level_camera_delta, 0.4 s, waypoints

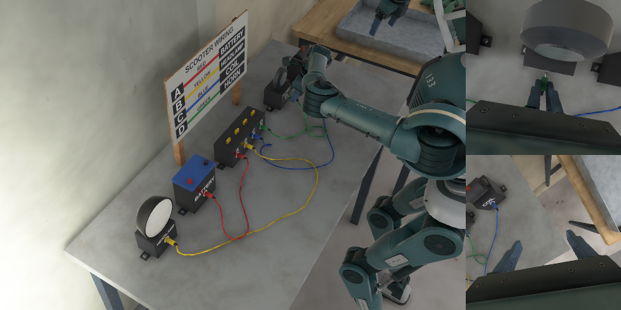R 514 911 1451, -13 98 17, 80 0 60, 88. L 210 1084 1281, -27 95 17, 53 0 85, 11. Base. Camera 1133, 0 73 68, 100 0 0

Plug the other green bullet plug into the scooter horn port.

R500500500 L489501507500500500489 B500500500
